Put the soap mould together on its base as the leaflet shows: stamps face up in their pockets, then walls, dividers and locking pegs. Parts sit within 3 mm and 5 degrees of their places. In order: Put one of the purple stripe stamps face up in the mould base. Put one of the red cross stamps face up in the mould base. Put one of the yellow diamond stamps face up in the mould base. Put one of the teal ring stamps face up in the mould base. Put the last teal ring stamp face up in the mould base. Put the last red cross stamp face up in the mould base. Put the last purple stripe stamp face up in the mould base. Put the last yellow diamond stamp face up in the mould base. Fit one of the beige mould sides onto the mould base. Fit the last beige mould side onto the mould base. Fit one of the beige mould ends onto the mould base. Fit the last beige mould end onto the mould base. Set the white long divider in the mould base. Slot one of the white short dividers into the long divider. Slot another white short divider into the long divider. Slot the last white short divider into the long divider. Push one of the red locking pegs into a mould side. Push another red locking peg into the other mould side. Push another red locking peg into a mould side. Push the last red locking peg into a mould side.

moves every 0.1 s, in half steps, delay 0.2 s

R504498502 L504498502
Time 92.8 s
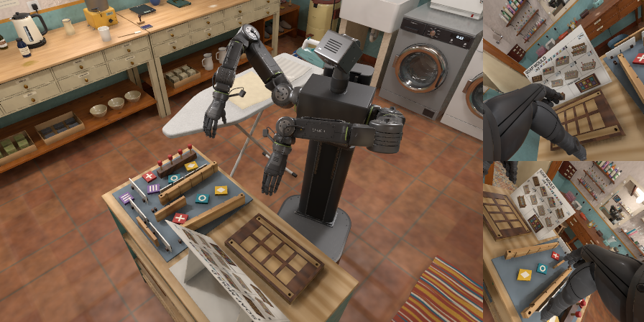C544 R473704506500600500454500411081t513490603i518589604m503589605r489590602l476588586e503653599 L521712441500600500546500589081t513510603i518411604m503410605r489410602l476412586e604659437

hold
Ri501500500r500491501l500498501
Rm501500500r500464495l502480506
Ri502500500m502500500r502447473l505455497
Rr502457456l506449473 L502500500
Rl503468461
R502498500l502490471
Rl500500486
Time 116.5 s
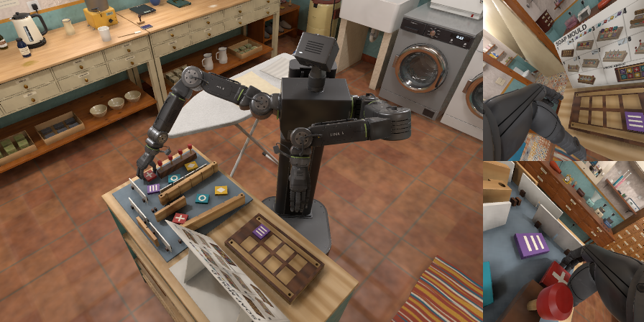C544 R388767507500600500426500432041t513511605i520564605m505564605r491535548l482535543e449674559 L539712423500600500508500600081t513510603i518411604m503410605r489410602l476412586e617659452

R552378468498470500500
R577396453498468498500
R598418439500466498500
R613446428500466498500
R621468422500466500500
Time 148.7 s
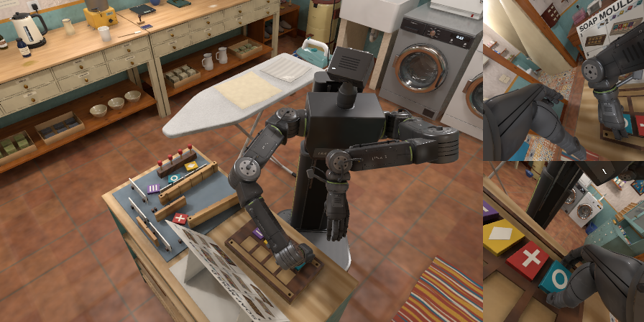C544 R545768396499600501572500569049t514508604i520569605m505569605r491536547l481535543e498697437 L562712395500600500507500600081t513510603i518411604m503410605r489410602l476412586e640659426

hold
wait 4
Rt501512499i500494499m500494499
R502498502t500501500i500500501m500499500
Rt500499500i500501500m500501500
R500492504500502500500t500499500i500502500m500502500
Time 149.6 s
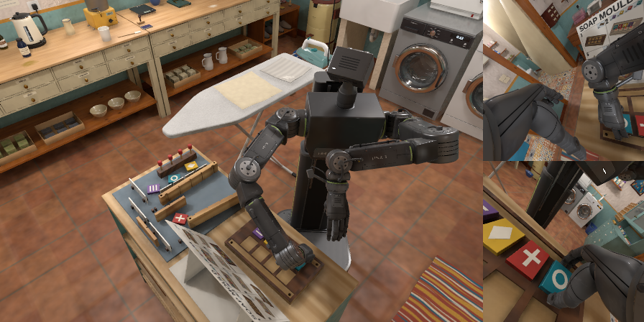C544 R545768396499600501572500569049t513507604i520569605m505569605r491536547l481535543e498698437 L562712395500600500507500600081t513510603i518411604m503410605r489410602l476412586e640659426

R496460506500508500500t500499500i500502500m500503500
R487426515500518500500e465458522 Le502502498
R462412537500530500500t500497500i500503500m500503500
R434420559500540500500t500499500m500502500r500499504l500499503
R411444576500548500500r500499503
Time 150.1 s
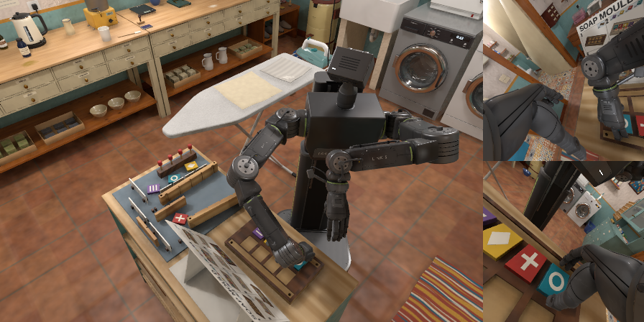C544 R544762397499600501576500565055t513505604i521572606m505572605r491536547l481535543e493692441 L562712395500600500507500600081t513510603i518411604m503410605r489410602l476412586e640659426

R398464587500550500500t500501500r500498506l501498505e388482630
R394480591502552500500i499500500r500500503l500500503e399494639
R392490593502552498500t500501500r500501503e412502648
R392496593502552498500r500500502l500500501e424520655
R392498595502552500500t500501500r500500502e439528664
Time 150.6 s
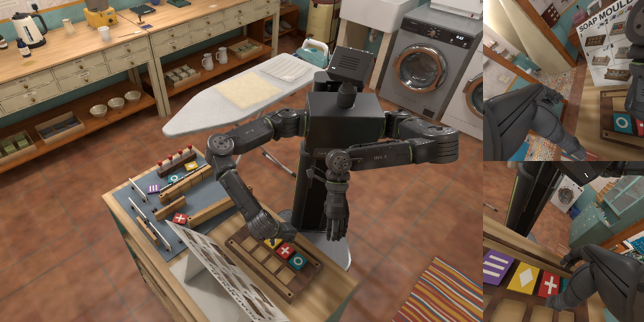C544 R526752412499600500593501538057t513504604i520574606m505574605r491535552l481534548e472688466 L562712395500600500507500600081t513510603i518411604m503410605r489410602l476412586e640659426

R390500596502552500500l501500501
R390500596500552500500r500500501l501500501
R390500596500552500500r500499501
R390500596500552500500
R390502596502552500500l500499501
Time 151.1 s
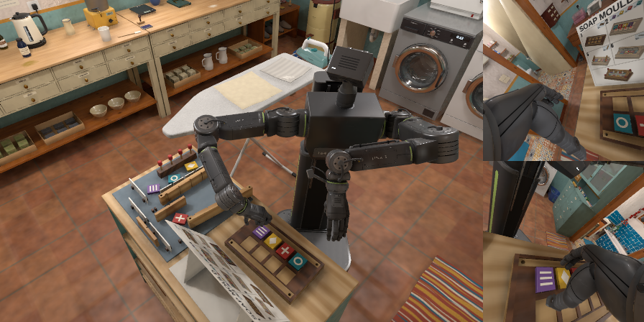C544 R504752430500600500600500503057t513505604i520574606m505574605r491535555l482534549e463695500 L562712395500600500507500600081t513510603i518411604m503410605r489410602l476412586e640659426

R390502596502552502500e526518643
R388502596502552502500e531492628
R388500596502552502500e534466614
R386498596502552502500e535452600
R386496596502552502500e538452586 Le496498500
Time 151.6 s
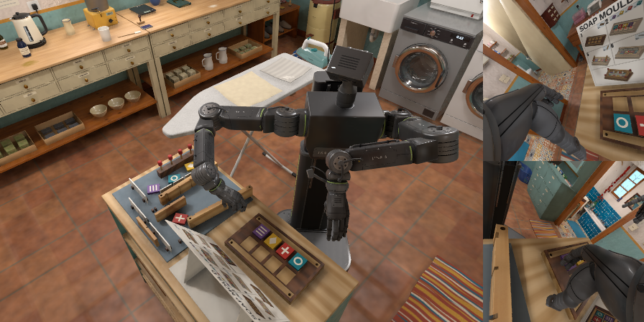C544 R483752449501600500595499467057t513505604i520574606m505574605r491534555l482533550e468699529 L562712395500600500507500600081t513510603i518411604m503410605r489410602l476412586e640659426

R386498596502552502500e537454574
R386498596500552502500e536466564
R386498594500554502500e534474554
R388498594500554502500e529488544
R390498594500552502500
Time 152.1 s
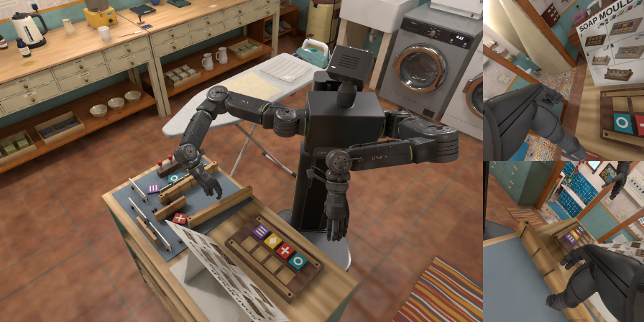C544 R460752467502600500577499436057t513505604i520574606m505574605r491534555l482533550e475691544 L562712395500600500507500600081t513510603i518411604m503410605r489410602l476412586e640659426

R390498596502552502500
R390500596502552502500
R390504596502552502500
R394510591500550502500
R400516587500548504500
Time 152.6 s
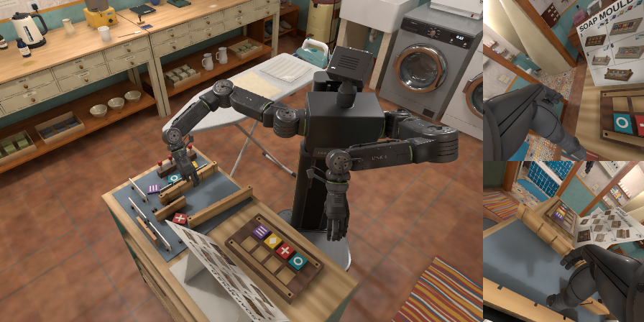C544 R438752486501600500549499413057t513505604i520574606m505574605r491534555l482533550e480691550 L562712395500600500507500600081t513510603i518411604m503410605r489410602l476412586e640659426

R413526576500544504500
R430536561502538502500
R455540541502528502500
R475540522502518502500
R491528511
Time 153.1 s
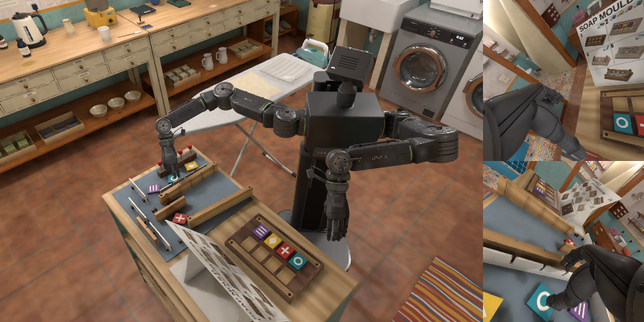C544 R420757501501600499521499402057t513505604i520574606m505574605r491534555l482533550e479695549 L562712395500600500507500600081t513510603i518411604m503410605r489410602l476412586e640659426

R496514504500506502500
hold
R502500502
hold
hold
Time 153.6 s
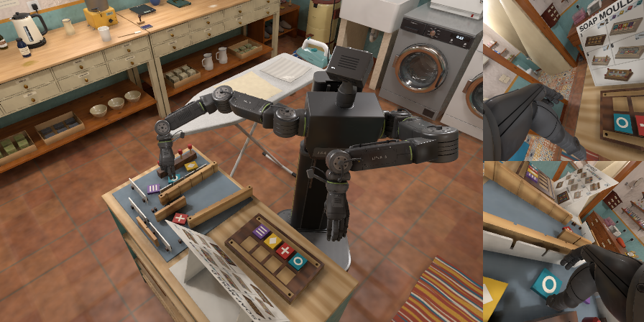C544 R418762503500600500514500401057t513505604i520574606m505574605r491534555l482533550e479697549 L562712395500600500507500600081t513510603i518411604m503410605r489410602l476412586e640659426

hold
R502516500500498500500
R502534500
R500546500
R500546500
R500538500
